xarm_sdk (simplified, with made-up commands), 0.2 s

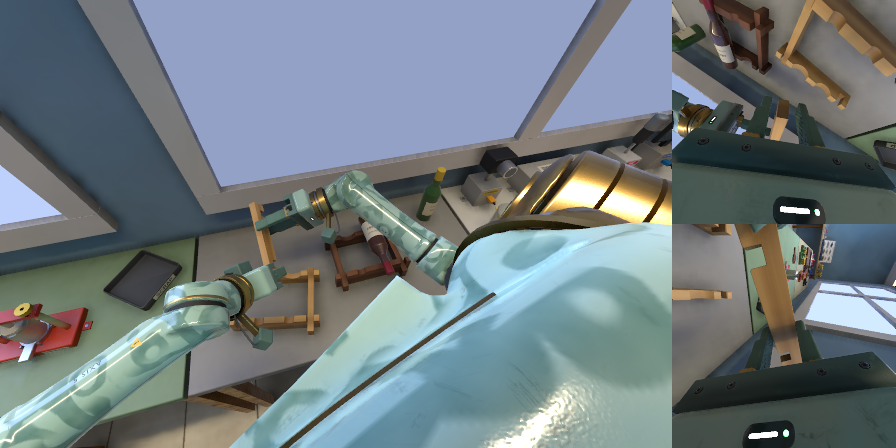R 463 -195 216, 49 81 -33, -8 41 91, 33. L 372 -137 188, 28 -61 -74, 49 75 -44, 35. Base. Head -45 52. Camera 99 -53 688, 44 -43 -79, -71 -71 0
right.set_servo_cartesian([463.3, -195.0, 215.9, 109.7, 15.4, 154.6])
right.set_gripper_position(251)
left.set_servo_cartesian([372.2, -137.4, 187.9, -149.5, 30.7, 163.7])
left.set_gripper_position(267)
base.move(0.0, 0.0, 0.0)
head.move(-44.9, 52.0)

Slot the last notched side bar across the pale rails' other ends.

right.set_servo_cartesian([463.2, -195.0, 216.0, 109.7, 15.4, 154.6])
right.set_gripper_position(10)
left.set_servo_cartesian([373.2, -138.3, 187.4, -149.5, 30.8, 163.8])
base.move(0.0, -0.1, 0.0)
